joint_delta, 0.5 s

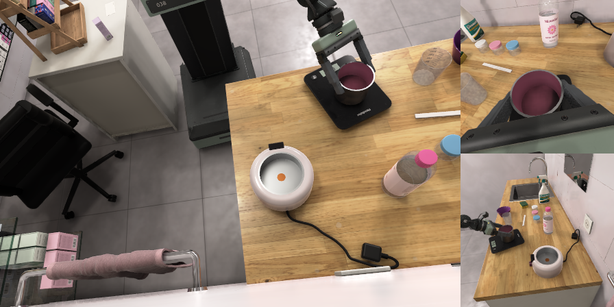R joints -41 62 -24 -43 30, 678 452 997, 73 28 -62, 36 -93 1, 93. Torso joints 656. Camera 1125 155 1696, -42 -10 -90, 18 96 -19

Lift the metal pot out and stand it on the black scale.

R500498494506504479 T487
